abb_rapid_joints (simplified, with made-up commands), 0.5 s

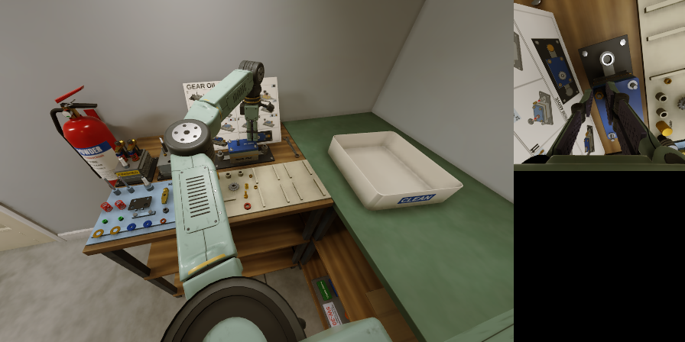R joints -11 103 88 53 81 99 66, 860 -186 97, 0 0 -100, -94 33 0, 21. Torso joints 599. Camera 234 -23 512, 68 -20 -70, -28 -96 0
MoveAbsJ [-10.6,103.0,88.2,52.6,80.7,99.3,66.3], v10, fine, tool0;
g_MoveTo 20.9;
Set_torso [598.9];

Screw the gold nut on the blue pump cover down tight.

MoveAbsJ [-10.7,104.1,90.5,52.6,78.3,98.1,4.7], v20, fine, tool0;
